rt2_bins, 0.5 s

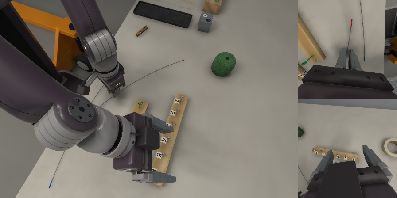R 736 -186 175, 65 26 -72, 42 -90 5, 94. L 496 -47 29, 0 1 -100, -93 37 0, 14. Camera 723 -275 577, -17 42 -89, 90 44 3

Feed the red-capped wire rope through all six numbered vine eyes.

0 128 128 128 128 128 128 0 127 130 112 128 128 128 217
